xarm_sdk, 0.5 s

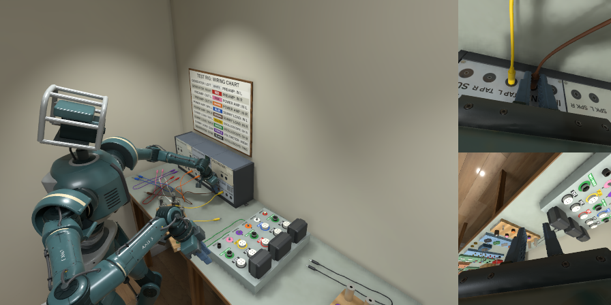R 482 -222 1065, 49 9 -87, -17 98 0, 29. L 460 470 862, 28 24 -93, -65 76 0, 14. Base. Camera 579 -894 1779, -2 90 -44, 100 1 -2
right.set_servo_cartesian([481.6, -222.1, 1065.4, 179.9, 29.7, -170.1])
right.set_gripper_position(221)
left.set_servo_cartesian([460.4, 469.7, 861.9, -180.0, 21.8, -139.3])
left.set_gripper_position(104)
base.move(0.0, 0.0, 0.0)

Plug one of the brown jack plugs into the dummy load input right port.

right.set_servo_cartesian([482.9, -221.2, 1064.9, 180.0, 29.6, -170.1])
left.set_servo_cartesian([464.7, 473.2, 861.9, -179.7, 23.2, -139.1])
left.set_gripper_position(1)
base.move(-0.2, -0.1, 0.0)
